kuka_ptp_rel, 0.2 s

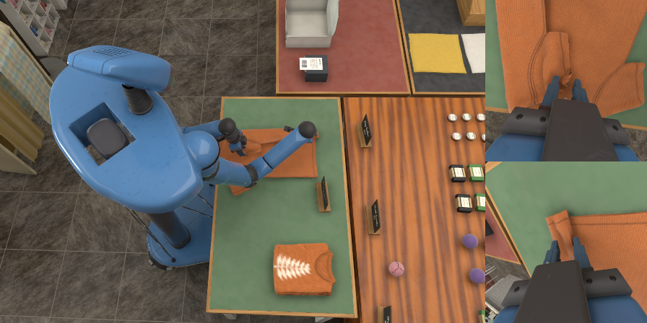R joints 7 21 91 16 -94 39, 626 -221 43, 34 24 -91, -60 -69 -41, 28. L joints -49 3 119 -2 -109 6, 344 -80 45, 17 -15 -97, -68 -74 0, 28. Torso joints 619. Base. Camera -146 -776 1699, 25 35 -90, 76 -65 -5

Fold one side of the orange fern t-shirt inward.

R: PTP_REL {A1 -0.93, A2 0.60, A3 3.11, A4 -3.27, A5 -3.90, A6 0.98}
R: GRIP(36.4)
L: PTP_REL {A1 -0.55, A2 0.46, A3 2.67, A4 -0.38, A5 -1.29, A6 0.33}
L: GRIP(36.5)
